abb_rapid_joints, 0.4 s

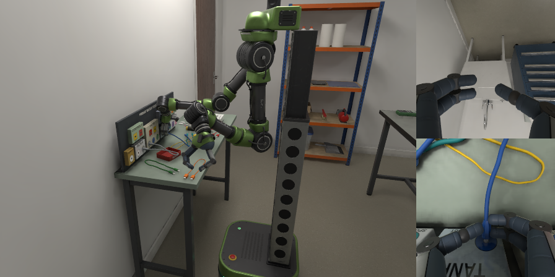R joints -16 32 63 -41 -98 -83, 654 -129 916, 6 0 -100, -11 99 -1, 6, tips 0 -11 127, 12 12 130, -12 12 130. L joints 36 -13 137 -59 -115 -65, 252 519 1050, 13 58 -80, -98 21 -1, 27, tips 0 23 129, 12 -21 131, -12 -21 131. Torso joints 703. Base. Camera -31 1380 1544, 24 -90 -37, -97 -26 0
T_ROB_R: MoveAbsJ [-16.3,32.0,63.0,-40.8,-97.6,-83.4], vmax, fine, tool0;
T_ROB_R: g_MoveTo 5.8;
T_ROB_R: Set_thumb [0.0,-11.1,127.0];
T_ROB_R: Set_index [11.5,11.7,129.9];
T_ROB_R: Set_middle [-11.5,11.9,130.4];
T_ROB_L: MoveAbsJ [35.9,-12.6,136.6,-59.0,-114.8,-64.8], vmax, fine, tool0;
T_ROB_L: g_MoveTo 26.6;
T_ROB_L: Set_thumb [0.0,22.5,129.2];
T_ROB_L: Set_index [11.5,-21.3,130.9];
T_ROB_L: Set_middle [-11.5,-21.0,130.6];
Set_torso [702.5];
Set_base [0.0,0.0,0.0];

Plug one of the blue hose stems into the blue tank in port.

T_ROB_R: MoveAbsJ [-16.2,32.8,61.8,-40.7,-97.1,-83.1], vmax, fine, tool0;
T_ROB_R: g_MoveTo 0.0;
T_ROB_R: Set_thumb [0.0,-1.0,120.9];
T_ROB_R: Set_index [11.5,3.6,125.3];
T_ROB_R: Set_middle [-11.5,1.9,124.8];
T_ROB_L: MoveAbsJ [35.8,-12.5,136.5,-59.0,-114.9,-64.8], vmax, fine, tool0;
T_ROB_L: g_MoveTo 26.7;
T_ROB_L: Set_thumb [0.0,22.4,129.2];
T_ROB_L: Set_index [11.5,-21.3,131.0];
T_ROB_L: Set_middle [-11.5,-21.3,130.6];
Set_base [0.1,-0.1,0.0];
